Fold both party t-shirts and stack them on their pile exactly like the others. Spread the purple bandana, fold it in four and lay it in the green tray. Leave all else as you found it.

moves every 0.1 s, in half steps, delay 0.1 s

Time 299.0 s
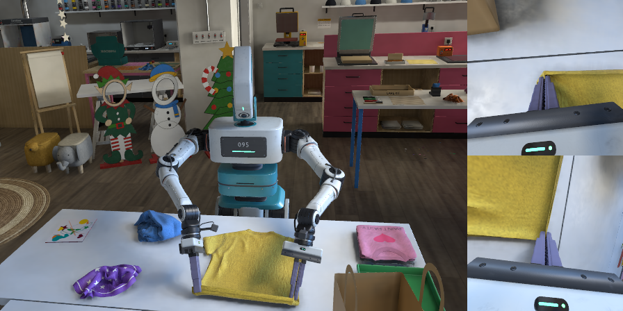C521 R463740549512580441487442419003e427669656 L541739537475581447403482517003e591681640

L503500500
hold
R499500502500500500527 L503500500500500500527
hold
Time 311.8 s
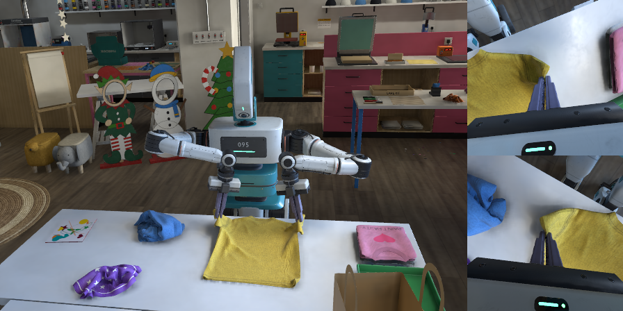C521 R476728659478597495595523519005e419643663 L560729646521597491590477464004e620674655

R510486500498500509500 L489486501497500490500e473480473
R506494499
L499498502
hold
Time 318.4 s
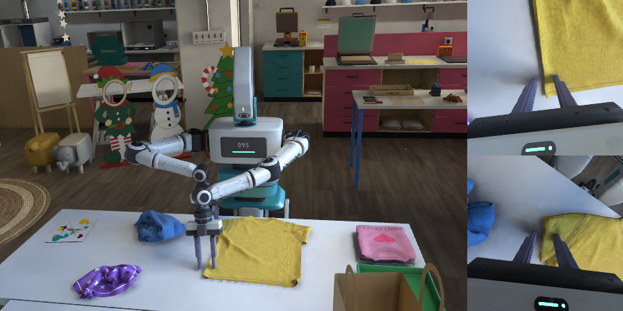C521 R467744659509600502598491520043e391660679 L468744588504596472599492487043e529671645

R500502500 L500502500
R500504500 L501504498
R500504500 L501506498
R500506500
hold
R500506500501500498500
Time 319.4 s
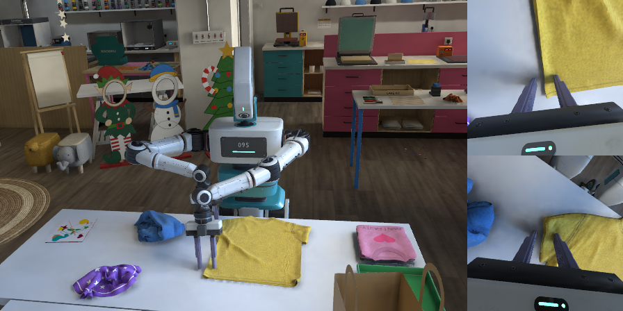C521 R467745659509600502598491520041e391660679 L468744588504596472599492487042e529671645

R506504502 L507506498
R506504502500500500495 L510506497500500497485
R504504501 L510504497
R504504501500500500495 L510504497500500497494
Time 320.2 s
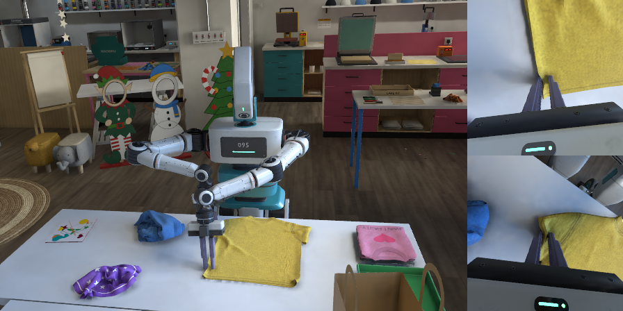C521 R470744660510600502598490520016e392660678 L470744588504596472599492487016e532671644

R504504501 L507506498
R504506501500500500494 L507506498500500500494
R508506503500500500494 L508508499501500498494
R506504502 L506508499
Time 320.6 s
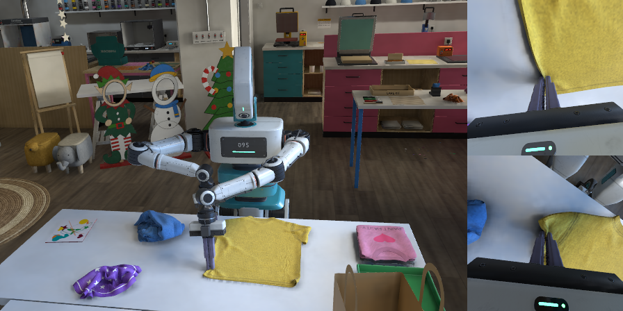C521 R471744660509600502598490520006e393660677 L471744587504596472599492487004e533671643

hold
L503508500500500500500
hold
R500506500
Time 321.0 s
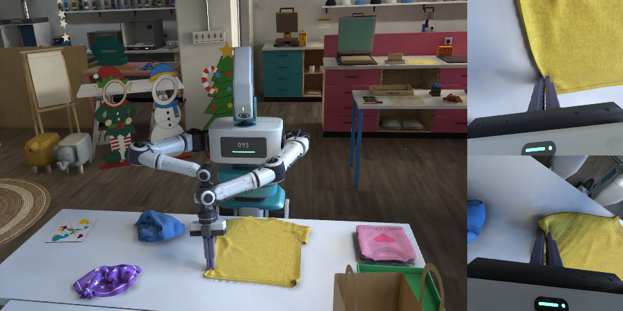C521 R471744660509600502598491520005e394660676 L471744587504596472599492487004e534671643

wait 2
R493502502 L496504499500500503500
R488500503500502500500 L488502499499502507500
R478498506500502503500 L476500499500504513500
R469496507500502503500 L466500498499506517500
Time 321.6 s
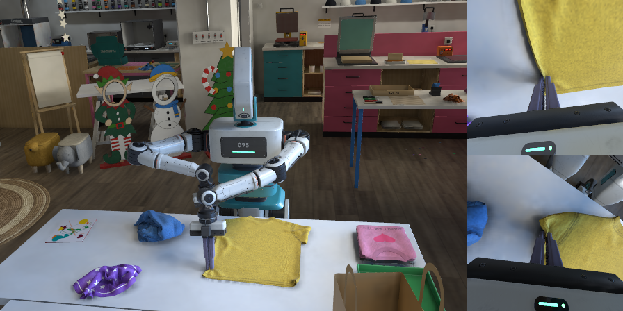C521 R470744661509600502598491519005e393660677 L470744587500596471599496486004e535671642

R464496507500502503500 L460500499500506520500
R460498509500504503500 L457500500501506518500
R461500510499504504500 L457500500500506520495
R463498509499504504500 L454500500498506522500
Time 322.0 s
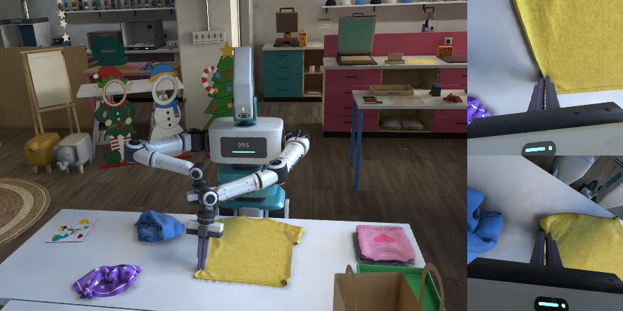C521 R462743663507600502598493517005e388660684 L461743587485595472598510482004e537672642

R472490506499508504500 L459496501500506520500
R480482502499514507500 L459490504500506520500
R487470500499516507500e502476501 L466484504499506517500
R493462499499514507500 L475480503499506514500
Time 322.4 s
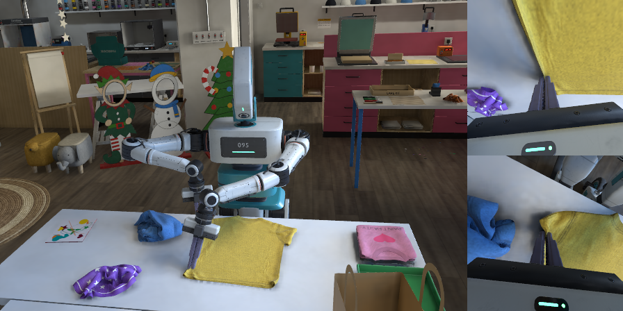C521 R456740664503600500600497509005e384659688 L452742588470591472594524477003e538674641

R496462499499514507500 L482478504500504513500
R498462499501514506500 L489476501501504511500
R501460498501514506500 L492474501501504508500
R504462498502514507500 L492474501501502508500
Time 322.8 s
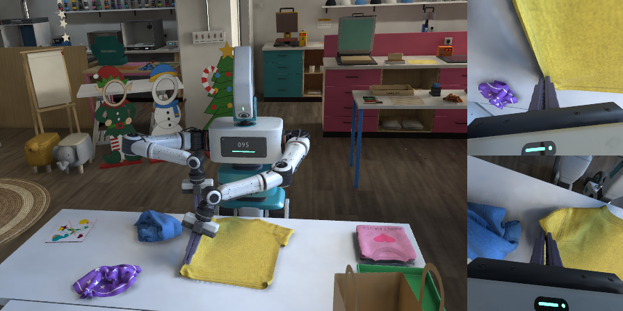C521 R455731664498600500600502498005e386653688 L448737588461588474591532474003e541673640

R507466498502512507500 L493474502501502508500
R507470498501510506500 L496478502501502506500
R507476498499508504500 L497482500500502503500
R506484499500506503500 L497488500500502503500
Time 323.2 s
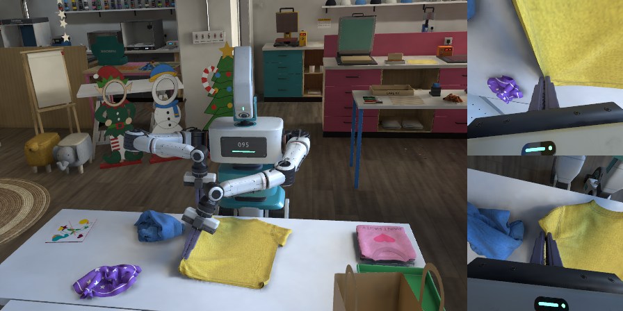C521 R456724663494600501599506490005e389648685 L447731589456586475589537473003e544672639

R503492500 L500494500
hold
hold
hold
hold
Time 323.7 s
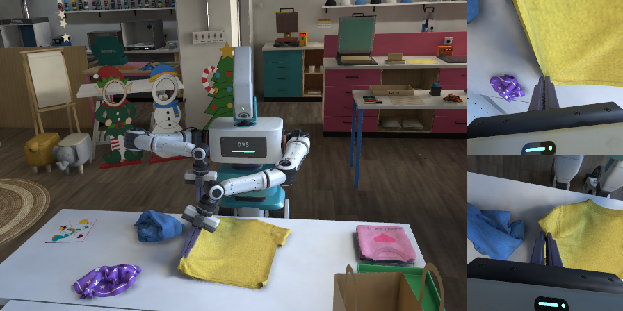C521 R457722663493600501599507488005e390647684 L447730589455586475588538472003e544672639

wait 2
R494500501 L497500500
R489500504499500502500 L493500502500500503500
R484500508500500503500 L491500505
R481500508500500503500 L489502507500502503500
R477500510502500504500 L487502510500502503500
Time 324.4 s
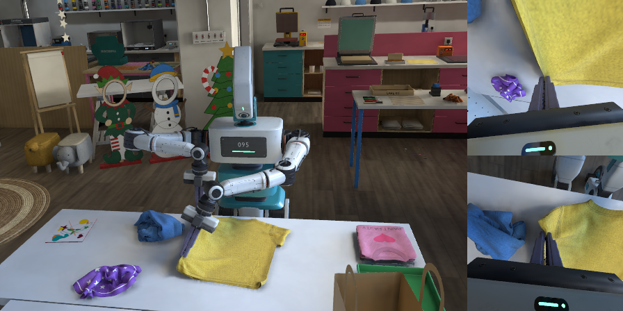C521 R455722664492600501599508488005e389647685 L446730589454586475588539473003e544672639

R473500512501500506500e489494517 L484502510502502504500
R473500512 L484500510501502506500
R474500510500500503500 L485500509
R477500510502500504500 L487502507500500503500
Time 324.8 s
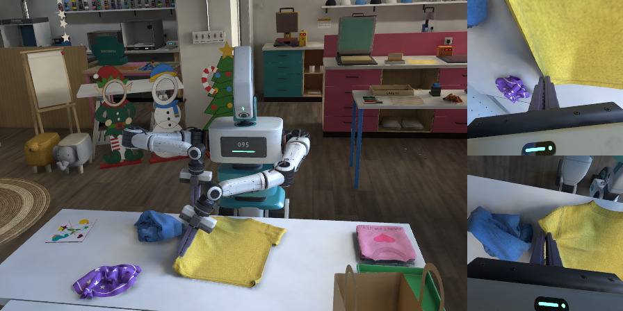C521 R450722666489599502599511488005e386647689 L442730592452584477586542471003e543673639

R478500508501500506500 L488502509500502503500
R482500506 L491500505500502503500
R488500506 L493500505
hold
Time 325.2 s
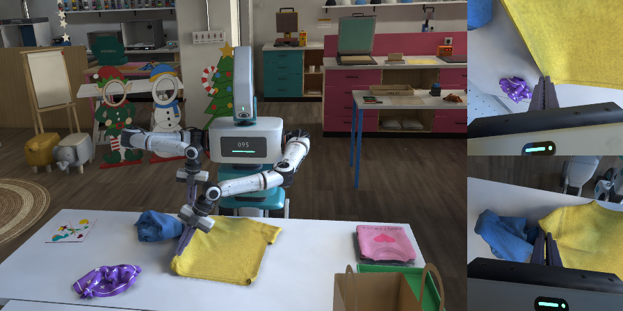C521 R445723668487599502598513488005e384648693 L440731593450583477585543471003e542673640

L499500502
R500500500
hold
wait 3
R507498498502502501500 L502500497500500503500
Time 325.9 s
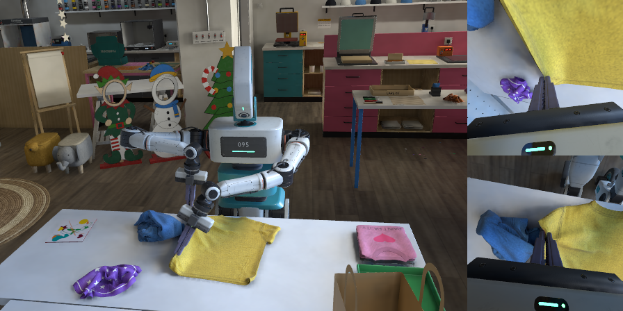C521 R444723669487599502598514488005e383648694 L440731594450583478585544471003e542674640

R514496495 L507498498
R521496493499504502500 L511498496503502502500
R529496492497506500500 L514498495503502502500
R533496490498506499500 L518500494503500502500
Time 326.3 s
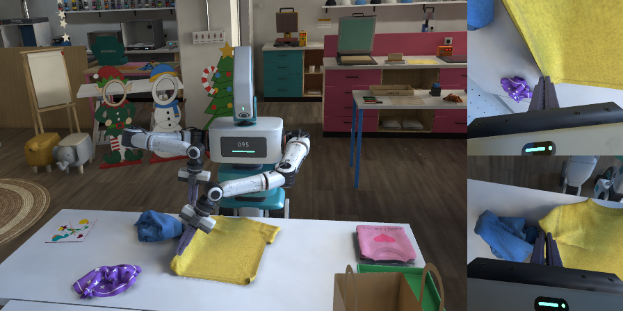C521 R448722667486599502598514486005e386647690 L441730593448583479584545471003e544674639

R537496488500506500500 L519498495505500504500
R539498490500506500500 L519500495505502504500
R540502488499508502500 L519502495503502505500
R537504488499508502500e540486465 L521504493503502505500
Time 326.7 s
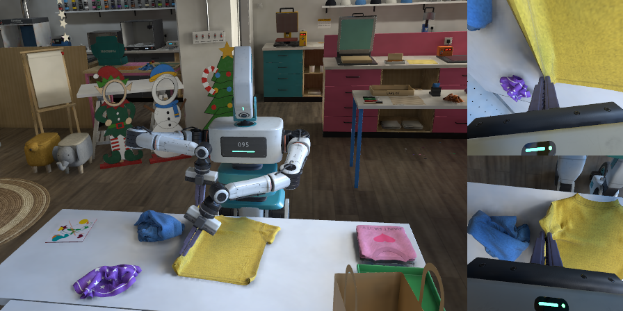C521 R456721665486599503597515481005e392645682 L445730592446582482583548472003e548675638

R537506488499508502500 L521506493506502505500
R536508490498508503500 L521510493506502505500
R534512489498510503500 L522512494506502505500
R534514489499510502500 L522512494503502505500
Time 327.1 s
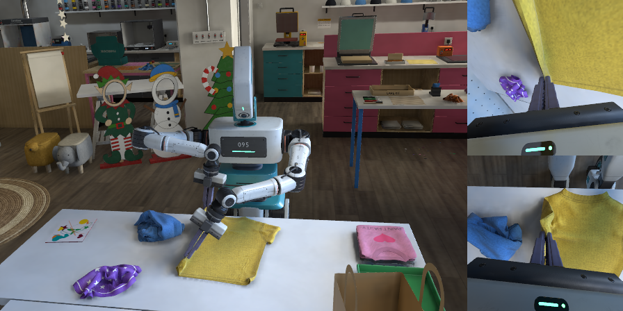C521 R464723663483599503595517474005e401643674 L450732590442581486580553472003e553678637

R533516490499510502500 L519512495503502505500
R532520492498510503500 L517512495502504504500
R530522491498510503500 L517512495502504504500
R527526491498510503500 L517514495502504504500
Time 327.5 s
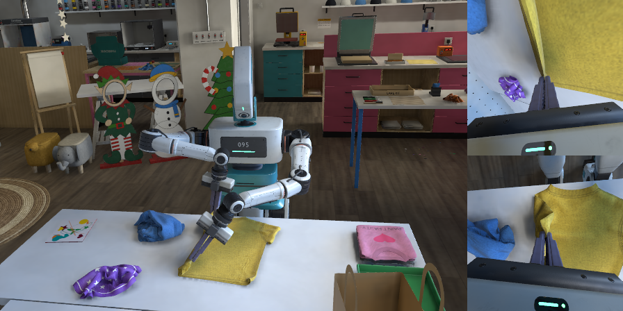C521 R471727660481598503592519466005e410643667 L454735589439579489578556472003e558681637

R526528493498512503500 L514514495502504504500
R522530494499512504500 L511512499
R519532495499512504500 L511512499502502501500
R517532495498510503500 L510512497502502501500
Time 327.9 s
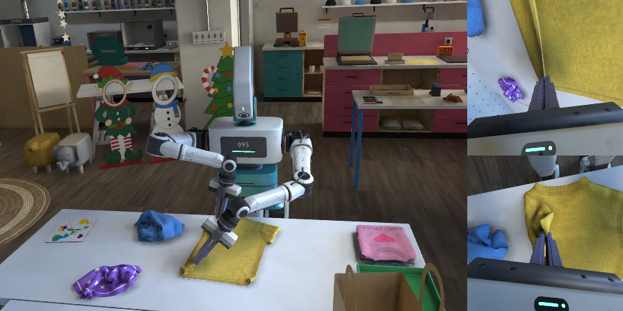C521 R477733659478597504588522458005e418646662 L457737588437577491576558471003e561684637

R512528497498508503500 L507510498502502501500
R508522499499508502500 L503506500500502503500
R506516499499506502500 L502504501
R503510500
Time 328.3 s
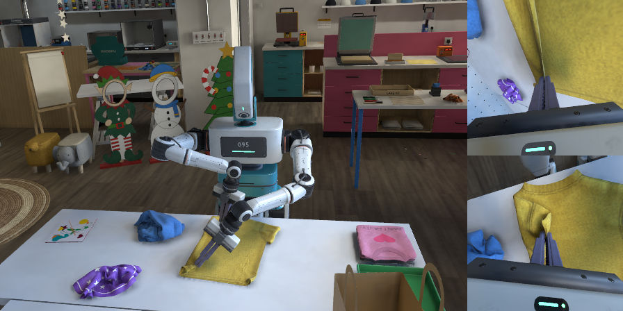C521 R479739658476597504585523452005e424649659 L459739588436577493575559470003e562685638

L500502500
hold
hold
hold
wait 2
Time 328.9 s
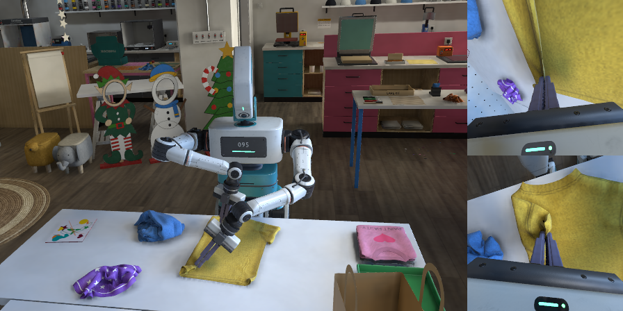C521 R479740658476597504585523452005e425650659 L459740588436577493575560470003e562686638

hold
R506502499500500503500 L507500498504502508500
R511504499501500508500 L513502493506504518500
R514506498501500508500 L517504491508504522500
R512506497501500508500 L515502494508504522500
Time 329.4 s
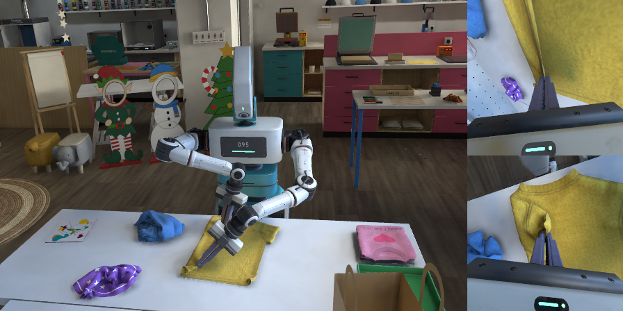C521 R481741658472596505584527452005e428650658 L461740587430571497569567471003e564688638

R507502498 L508500496
L504500498
L500500500499500502500
hold
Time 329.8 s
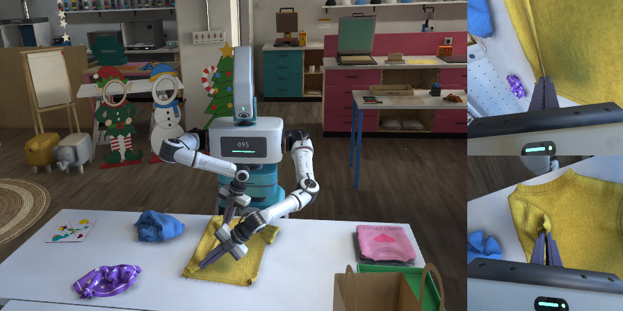C521 R482741657469595505583529452005e432651656 L462740587425566500563572472003e566692639

hold
hold
R500500500500500500517 L500500500501500498520
hold
hold
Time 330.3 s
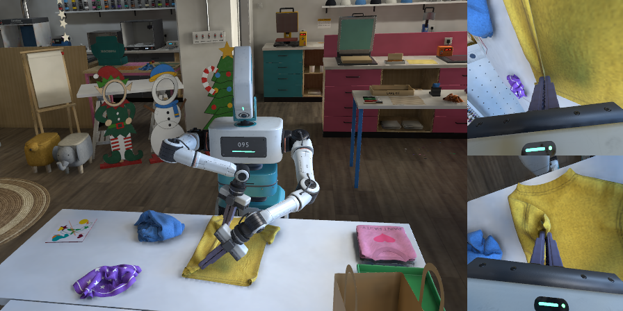C521 R482741657470595505583529452005e432651656 L462740586424565500563573472003e566692640

hold
hold
hold
hold
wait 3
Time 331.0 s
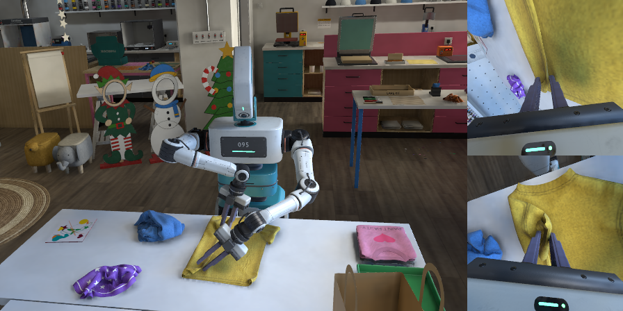C521 R482741657470595505583529452022e432651656 L462740586424565500563573472022e566692640

R502500501
R506492499 L507496498
R511484499 L515488497
R514472498 L522476494
R512464497500500497503 L529468495500500497503
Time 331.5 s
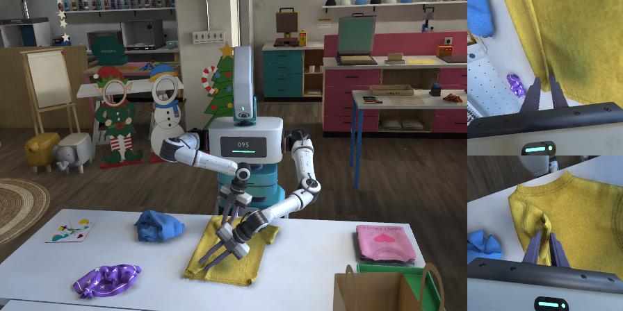C521 R484739657470595505583529452022e433650656 L464738586425566500563572472023e568692639

R509458495499496492500 L538466497500498487500
R503454492498494486506 L542464498499498479505
R497452490499494482500 L545464505500498474500
R493454489499494482503 L547466509500496474500
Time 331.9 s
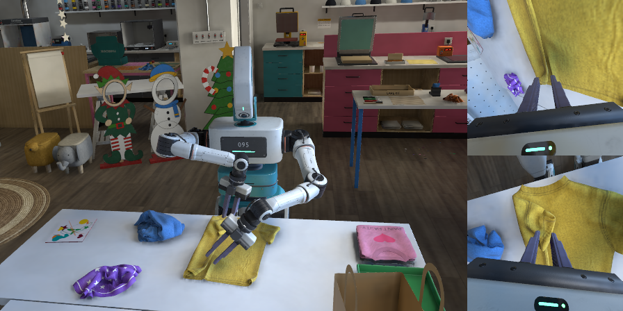C521 R485729656477597503586522455028e430646658 L473731585432574498571565473028e573685637

R487460487500494484500 L543470513500496477500
R484466488500494487500 L539474515500498480503
R483474489500496490500 L529480512500498484500
R486482492501498493500 L519486508500498490500
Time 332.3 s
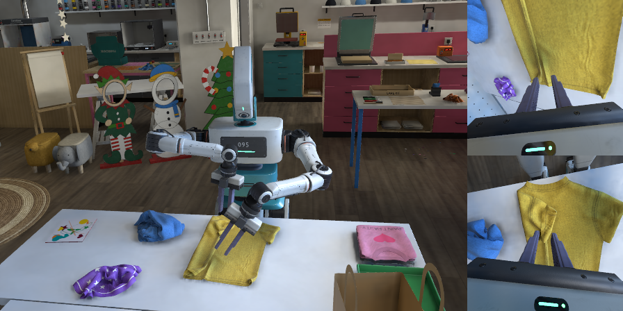C521 R483720653489599502590511458030e418643663 L482724588446584496582552474031e578676636

R492490497500498497500 L511494506
L503498502
R500500500500500500500
hold
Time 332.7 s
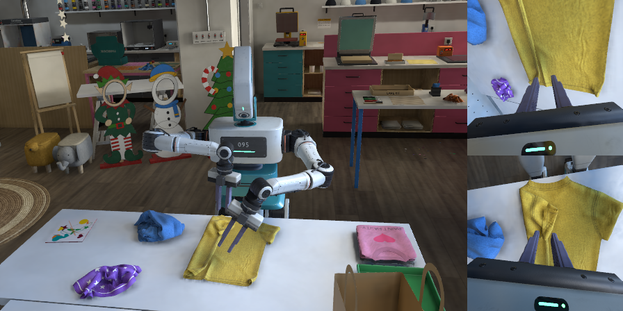C521 R481718653491600501591509460030e414643665 L484723589448585495583549475031e579674636

hold
hold
R495506503498498499500e493496505 L487500497497500498497
R487512510500496497495 L474500495492500497494
R478518516499492494500 L459502494488500496500
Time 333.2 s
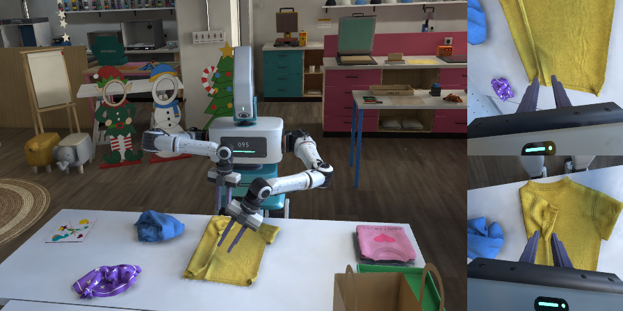C521 R481719653492600501591508460030e413643666 L483723588449586495584549475031e578673636

R475524519501490493490 L451506492487498495490
R474528520501490493500 L440506489484496495500
R474530520499488492485 L434508487481496492495
R475532519499486492500 L433510485481496492500
